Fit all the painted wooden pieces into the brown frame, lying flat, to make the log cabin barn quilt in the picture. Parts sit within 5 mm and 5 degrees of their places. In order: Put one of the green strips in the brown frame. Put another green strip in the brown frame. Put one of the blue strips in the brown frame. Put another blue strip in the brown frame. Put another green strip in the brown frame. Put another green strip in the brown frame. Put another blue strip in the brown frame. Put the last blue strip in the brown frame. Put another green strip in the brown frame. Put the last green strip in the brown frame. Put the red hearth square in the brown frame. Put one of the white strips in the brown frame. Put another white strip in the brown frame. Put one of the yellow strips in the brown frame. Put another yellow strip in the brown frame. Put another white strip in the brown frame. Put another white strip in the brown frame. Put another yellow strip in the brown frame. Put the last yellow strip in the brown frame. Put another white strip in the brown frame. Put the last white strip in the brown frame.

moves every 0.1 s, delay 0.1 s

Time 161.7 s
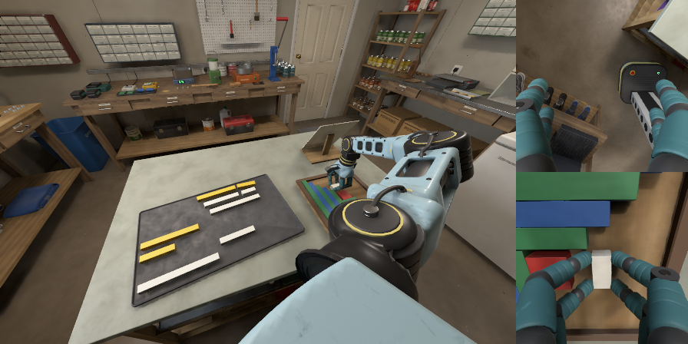C542 R593645382500600500470500596018t519482631i519517631m481518631r481483631e593554314 L370580208500600500568500573112t519566631i519434631m481434631r481566631e402557146 E453542

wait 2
Ri500502500m500502500r500498500
Rt500499500i500502500m500502500r500498500
R500497500494500498500i500502500m500502500
R500493503482500494500t500499500
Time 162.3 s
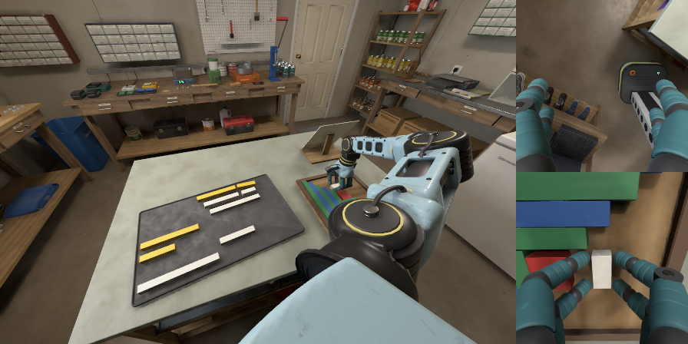C542 R593645382500600500470500596024t519480631i519520631m481521631r481479631e593554314 L370580208500600500568500573112t519566631i519434631m481434631r481566631e402557146 E453542

R499491501477500493500i500501500r500499500
R499493495
R499496487490500497500
R501498479t500499500
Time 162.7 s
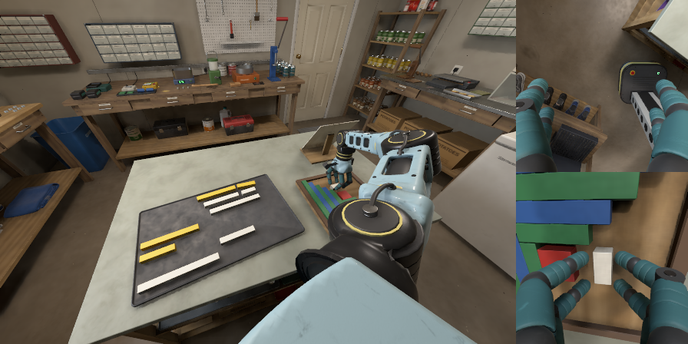C542 R594643382505598482471519594026t519479631i519522631m481522631r481478631e586558322 L370580208500600500568500573112t519566631i519434631m481434631r481566631e402557146 E453542

R501498477
R500498481
R498499488
hold
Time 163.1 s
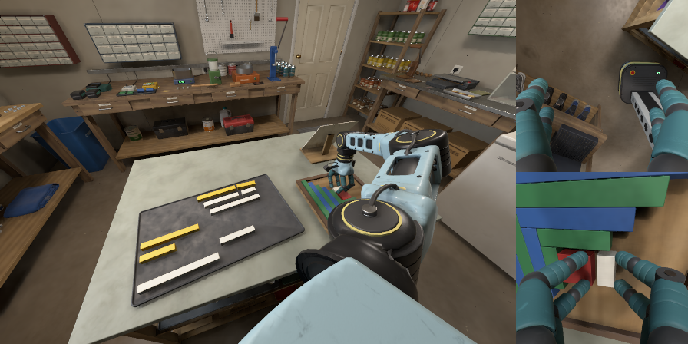C542 R594643377507598479471522593027t519478631i519522631m481522631r481478631e589556319 L370580208500600500568500573112t519566631i519434631m481434631r481566631e402556146 E453542

hold
hold
R501499498
hold
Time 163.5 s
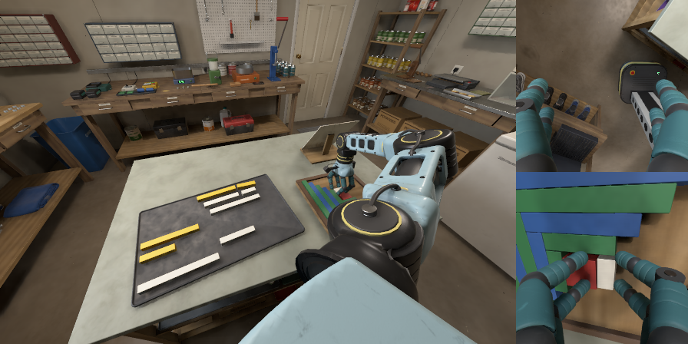C542 R593643375507597478471523593027t519478631i519522631m481522631r481478631e590556318 L370580208500600500568500573112t519566631i519434631m481434631r481566631e402556146 E453542

hold
hold
R497488501
R492478502
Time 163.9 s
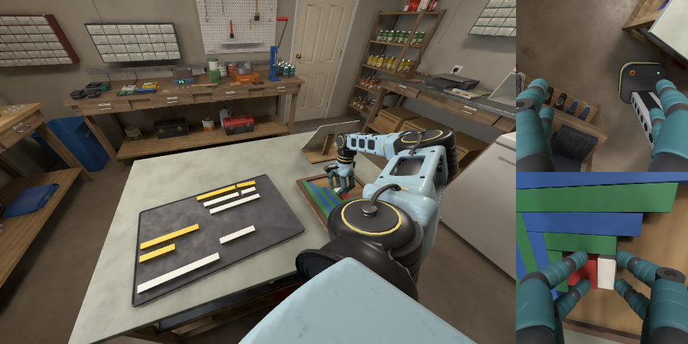C542 R593643375506597478471523593028t519478631i519522631m481522631r481478631e590556318 L370580208500600500568500573112t519566631i519434631m481434631r481566631e402556146 E453542

R475475502502499501500
R456480501503499501500
R441488500504498501500
R432493500504498502500
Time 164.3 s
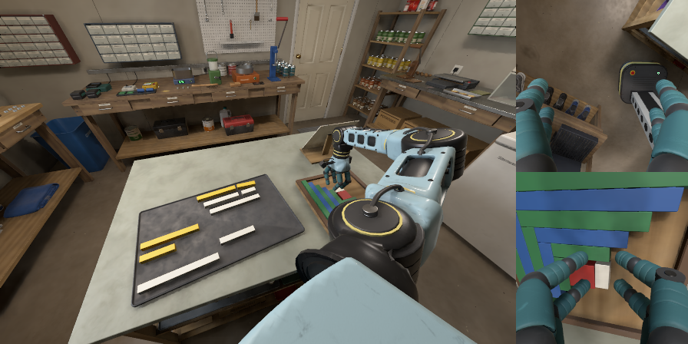C542 R585636376506598480470521593028t519478631i519522631m481522631r481478631e591554316 L370580208500600500568500573112t519566631i519434631m481434631r481566631e402557146 E453542

R429497500504497502500
R428498499504498503500
R429499499504498502500
R428499499504498503500
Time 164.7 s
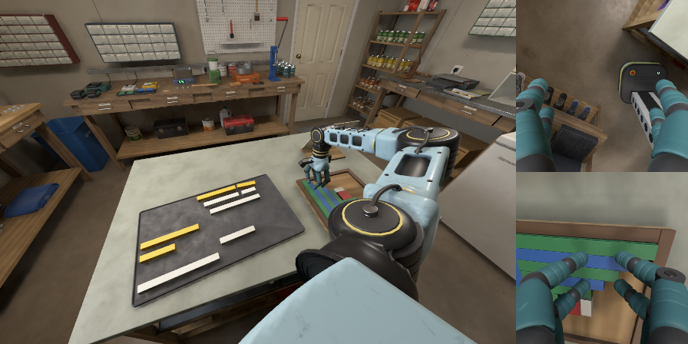C542 R563635376505599485468516593028t519478631i519522631m481522631r481478631e590555318 L370580208500600500568500573112t519566631i519434631m481434631r481566631e402556146 E453542

R428499499504497502500
R428499500504497503500
R428499500505497502500
R429499500505498502500
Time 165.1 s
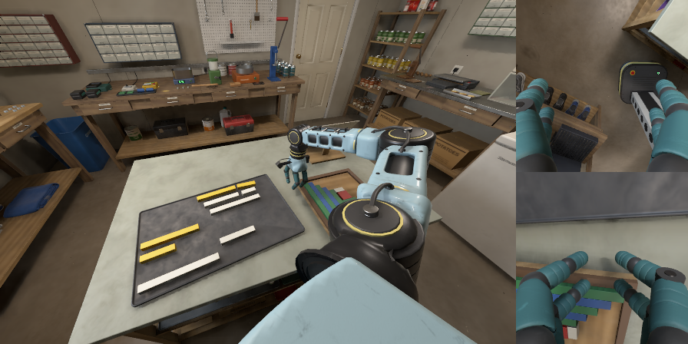C542 R541635377504599489465511593028t519478631i519522631m481522631r481478631e584557324 L370580208500600500568500573112t519566631i519434631m481434631r481566631e402556146 E453542

R429499499505498502500e467509523
R429499499505498502500
R428499500505497503500
R429500500505497502500
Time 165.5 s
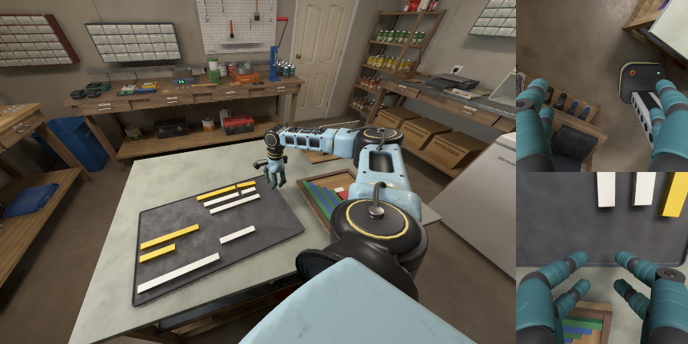C542 R518635377502600494462506592028t519478631i519522631m481522631r481478631e574561331 L371580208500600500568500573112t519566631i519434631m481434631r481566631e403556146 E453542

R431503499504497502500
R437507499504498502500
R454516499
R473523499
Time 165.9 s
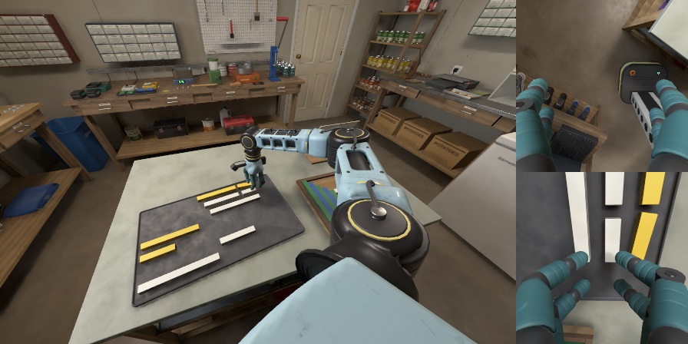C542 R497637378501600498460502592028t519478631i519522631m481522631r481478631e561564336 L371580208500600500568500573112t519566631i519434631m481434631r481566631e403556146 E453542

R489521499
hold
hold
hold
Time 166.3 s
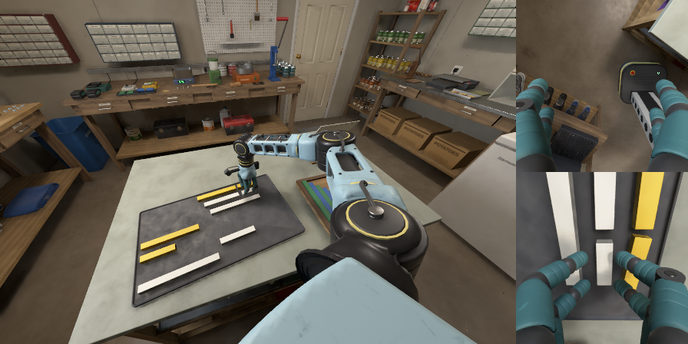C542 R492643377500600499460501591028t519478631i519522631m481522631r481478631e554567338 L371580208500600500568500573112t519566631i519434631m481434631r481566631e403556146 E453542

hold
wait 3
R502499500
hold
hold
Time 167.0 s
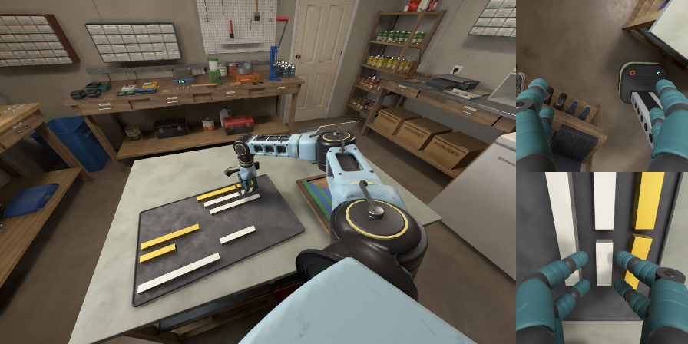C542 R492643378500600500460500591028t519478631i519522631m481522631r481478631e554567338 L371580208500600500568500573112t519566631i519434631m481434631r481566631e403556146 E453542

hold
R501506500
R501512500501500500500
R501518500
R501518499
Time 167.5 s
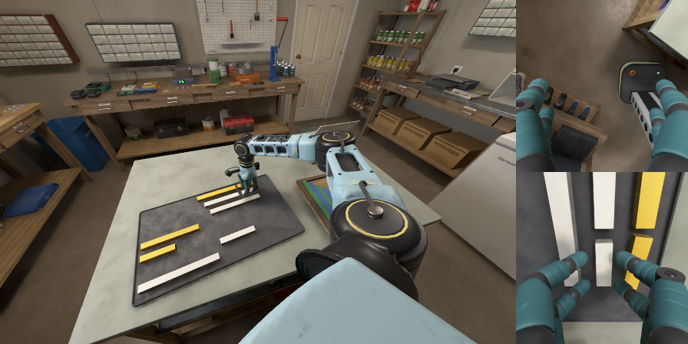C542 R492644378500600500460500591028t519478631i519522631m481522631r481478631e554567338 L371580208500600500568500573112t519566631i519434631m481434631r481566631e403556146 E453542

R501513499
hold
hold
hold
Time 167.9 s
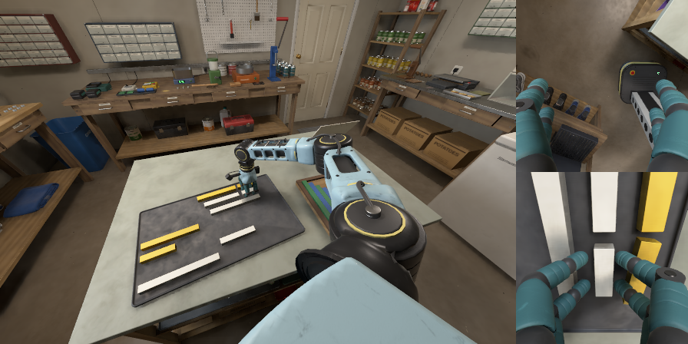C542 R493649378500600500460500591028t519478631i519522631m481522631r481478631e553569337 L371580208500600500568500573112t519566631i519434631m481434631r481566631e403556146 E453542

hold
Rt500504500i500495500m500495500r500506500
hold
Rt500504500m500495500r500506500
Rt500504500i500496500m500496500r500504500
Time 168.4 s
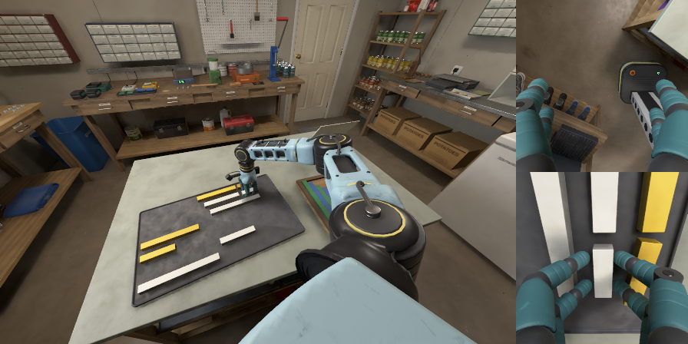C542 R493649378500600500460500591022t519480631i519519631m481519631r481481631e553569337 L371580208500600500568500573112t519566631i519434631m481434631r481566631e403556146 E453542

Rt500504500m500500499r500501499
Rt500503499i500493498m500492497r500508497
Rt500507497i500486495m500485494r500516494
Rt500511495i500480491m500479491r500521491
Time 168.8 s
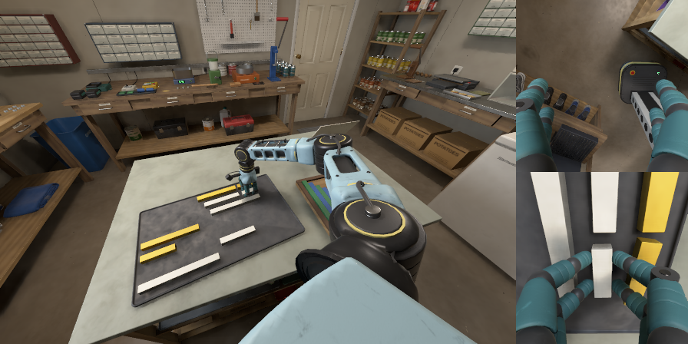C542 R493649378500600500460500591018t519483631i519518631m481518631r481483631e553569338 L371580208500600500568500573112t519566631i519434631m481434631r481566631e403556146 E453542

R501492499m500480492
R501479499e503491501
R508466499500503500500i500482492e512485500
R520460499500508500500
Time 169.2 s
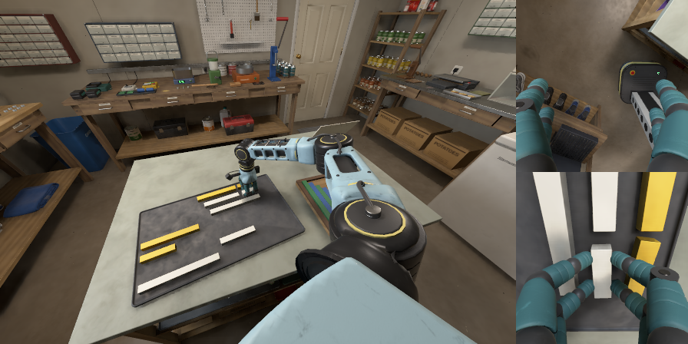C542 R493647378500600500460500591016t519483630i519516631m481517631r481484631e554568337 L371580208500600500568500573112t519566631i519434631m481434631r481566631e403556146 E453542

R538465499500516500500
R556477499500523500500
R568489500500528500500
R575496500499530500500
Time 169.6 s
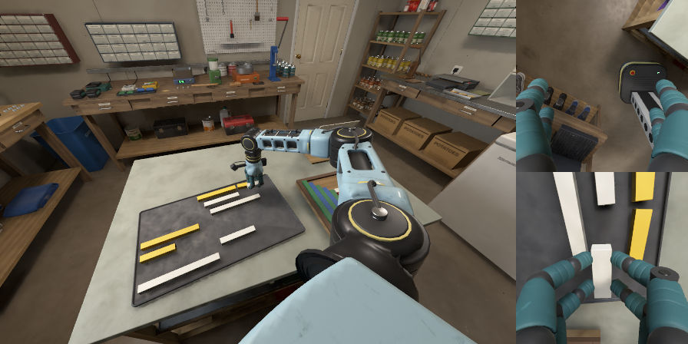C542 R501636378500600501472499596016t519483630i519516631m481517631r481484631e564563336 L371580208500600500568500573112t519566631i519434631m481434631r481566631e403556146 E453542

R577499499499531500500
R577499499499531500500
R577499499500531500500
R576499499500531500500
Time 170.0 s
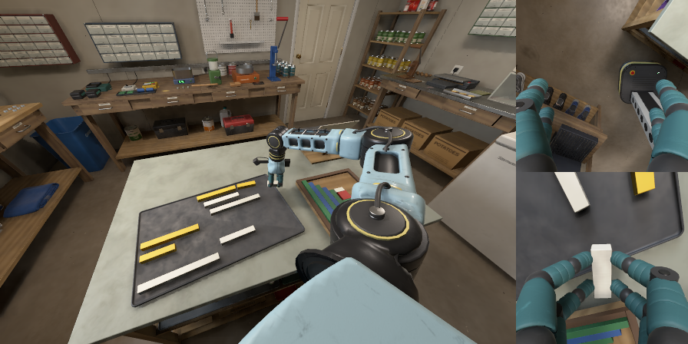C542 R524635378500600501504499600016t519483630i519516631m481517631r481484631e579559328 L371580208500600500568500573112t519566631i519434631m481434631r481566631e403556146 E453542

R577499499500531500500
R577500498500531500500
R577500499500531500500
R577500498500531499500e521492475
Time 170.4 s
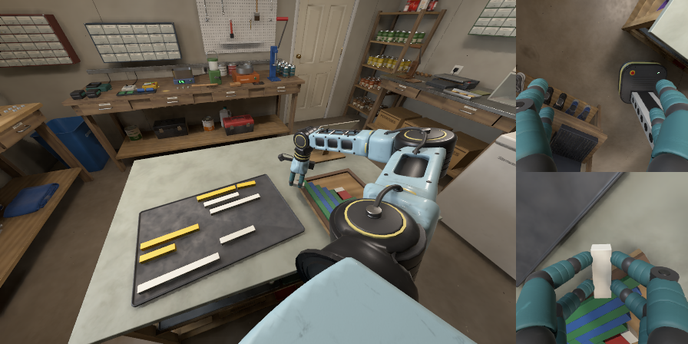C542 R548635378499600501537500593016t519483630i519516631m481517631r481484631e590555318 L370580208500600500568500573112t519566631i519434631m481434631r481566631e402556146 E453542

R576499499500531499500e518494476
R576499499500531499500
R576499498500532500500
R577499498500531500500
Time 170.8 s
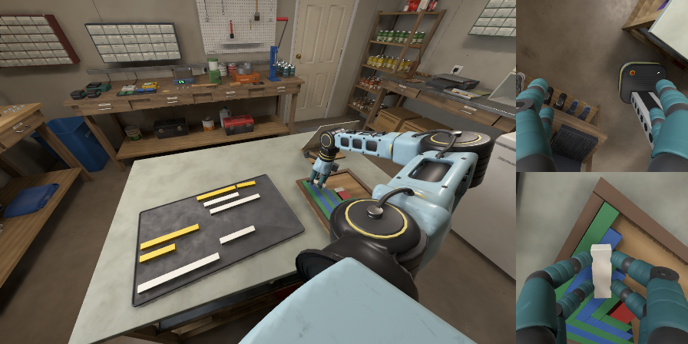C542 R572635378500600501566500575016t519483630i519516631m481517631r481484631e596552310 L370580208500600500568500573112t519566631i519434631m481434631r481566631e402556146 E453542

R577499499500531500500
R577500499500531500500
R569506499500528499500
R555518498500522499500
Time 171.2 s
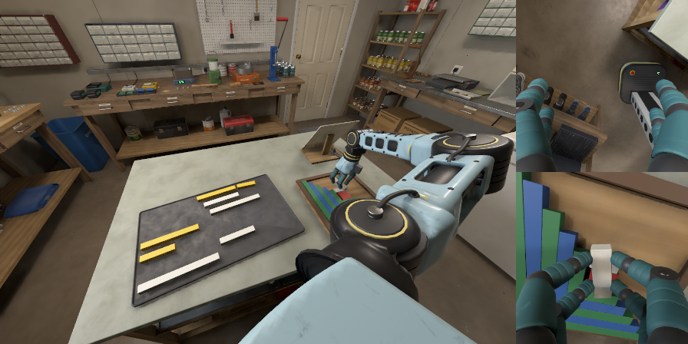C542 R595636378499600500587501549016t519483630i519516631m481517631r481484631e598552307 L370580208500600500568500573112t519566631i519434631m481434631r481566631e402557146 E453542

R536526498500515499500
R520528499
R509521500
R503513499
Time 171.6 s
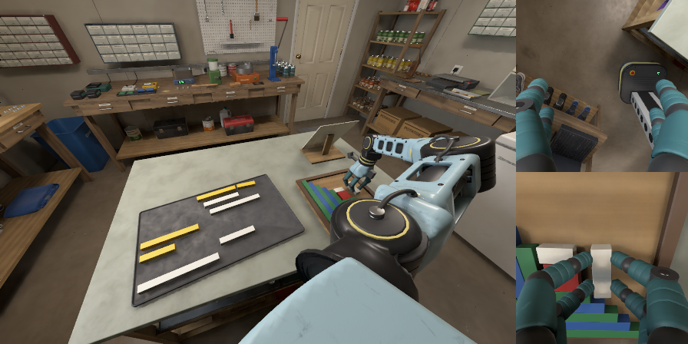C542 R610642377499600500595501530016t519483630i519516631m481517631r481484631e597554309 L370580208500600500568500573112t519566631i519434631m481434631r481566631e402557146 E453542

R500505499
hold
hold
hold
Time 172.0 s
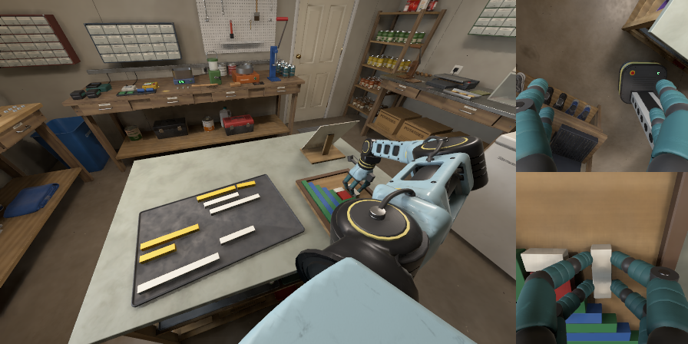C542 R610645377500600500595500530016t519483630i519516631m481517631r481484631e596555311 L370580208500600500568500573112t519566631i519434631m481434631r481566631e402557146 E453542

hold
hold
hold
R499500499
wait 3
Rt500508497i500486494m500486495r500515494
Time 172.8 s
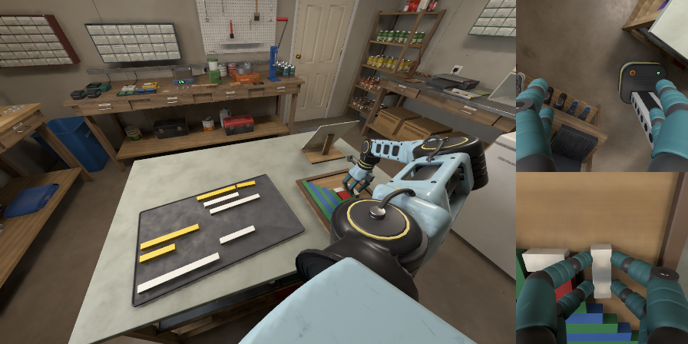C542 R610645377500600500595500530017t519483630i519517631m481517631r481484631e596555311 L370580208500600500568500573112t519566631i519434631m481434631r481566631e402557146 E453542

Rt500503499i500495498m500495498r500505498
Rt500499500i500501500m500501500r500499500
Rt500497500i500503500m500503500r500497500
Rt500497500i500503500m500503500r500497500
hold
R501499499500500502500i500502500r500497500
R503496498496501512500i500502500m500501500r500497500
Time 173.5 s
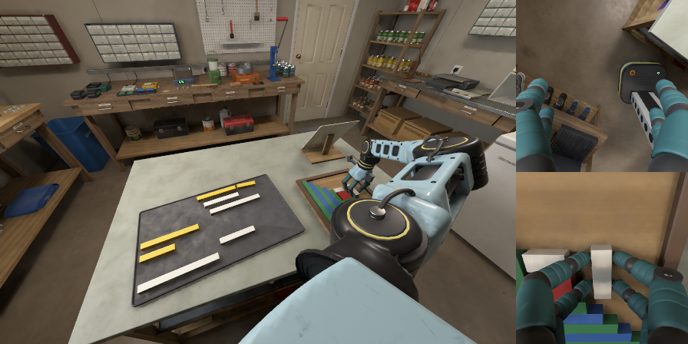C542 R610646377500600500595500530023t519480630i519520631m481520631r481481631e596555310 L370580208500600500568500573112t519566631i519434631m481434631r481566631e402557146 E453542

R503492498493501522500t500499501m500501500
R498491498494500521500m500501500
R490492498497499514500t500499501i500501500
R481495494t500499500
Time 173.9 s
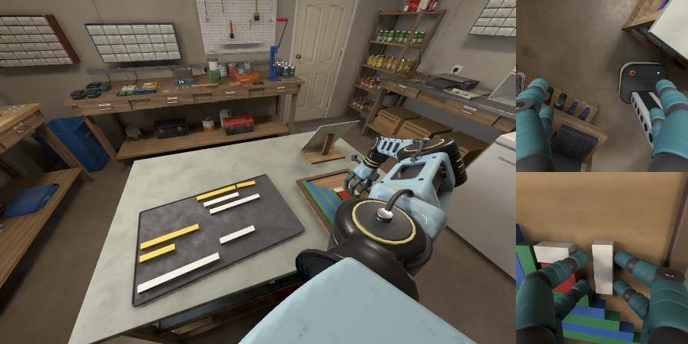C542 R610644376481598494594519528026t519479631i519521631m481521631r481478631e593559315 L370580208500600500568500573112t519566631i519434631m481434631r481566631e402557146 E453542

R476497489
R480497488
R486497489
hold
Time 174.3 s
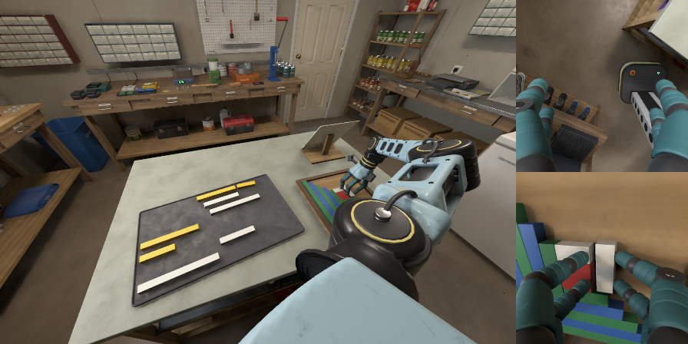C542 R603643374479598494593522529027t519478631i519522631m481522631r481479631e595557312 L370580208500600500568500573112t519566631i519434631m481434631r481566631e402557146 E453542

hold
hold
hold
hold
R499488499501499500500
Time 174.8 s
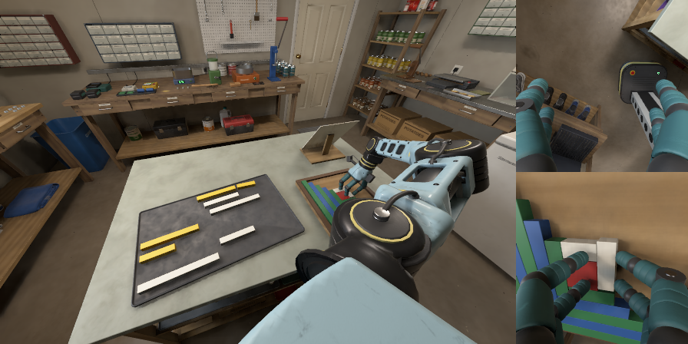C542 R602643373479598493593522529027t519478631i519522631m481522631r481478631e597556309 L370580208500600500568500573112t519566631i519434631m481434631r481566631e402557146 E453542

R494478501501497500500e506496490
R477475503503490500500
R457480505504483499500
R441488507506477498500
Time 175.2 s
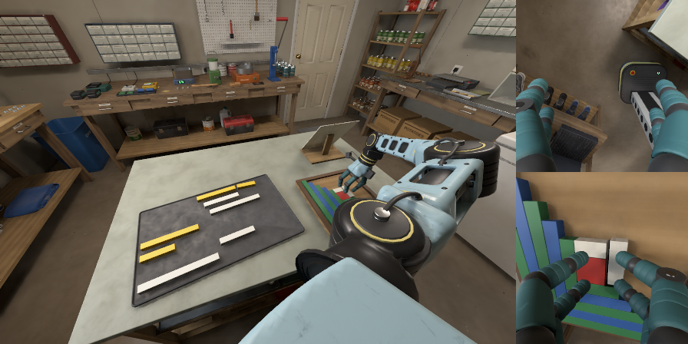C542 R599638374479598494591522534028t519478631i519522631m481522631r481478631e598555307 L370580208500600500568500573112t519566631i519434631m481434631r481566631e402557146 E453542

R432493508506474498500
R429497509506473498500
R427498509506472498500
R427499509506472498500
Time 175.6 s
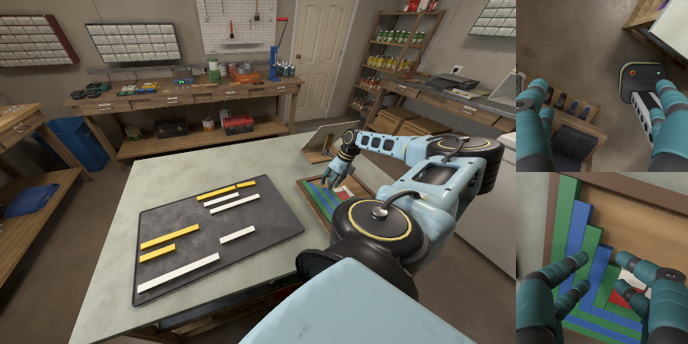C542 R578636377484599495579516559028t519478631i519522631m481522631r481478631e598554308 L370580208500600500568500573112t519566631i519434631m481434631r481566631e402557146 E453542

R427499508506471498500
R427499508505471498500
R427499508505471498500
R427499508505472498500
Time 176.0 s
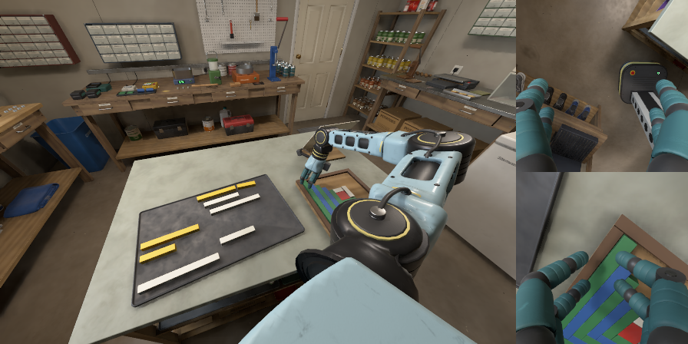C542 R556636380488599496557510581028t519478631i519522631m481522631r481478631e593555315 L370580208500600500568500573112t519566631i519434631m481434631r481566631e402557146 E453542

R427499508504472498500
R427499508504472497500
R427499509504472497500
R427499508504471497500
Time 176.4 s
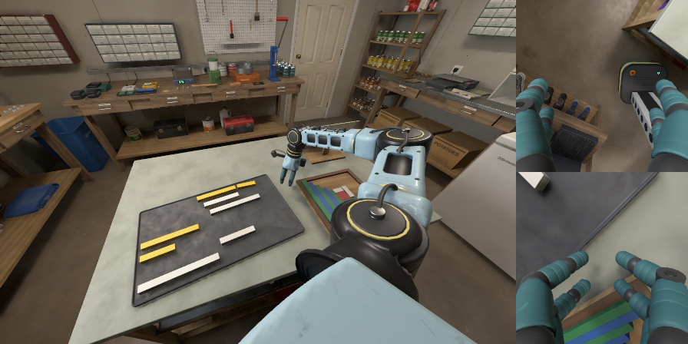C542 R533636383492600497530505595028t519478631i519522631m481522631r481478631e583558324 L370580208500600500568500573112t519566631i519434631m481434631r481566631e403556146 E453542

R427499508504471497500
R427499508503471497500e443508527
R427499508503472497500
R429502509503472497500
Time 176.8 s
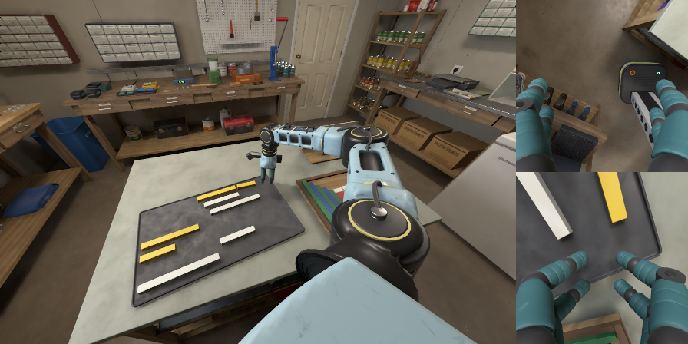C542 R510636386496600498499502600028t519478631i519522631m481522631r481478631e568562334 L371580208500600500568500573112t519566631i519434631m481434631r481566631e403556146 E453542

R435506508503475497500
R453516505502481498500
R472523502
R489521500
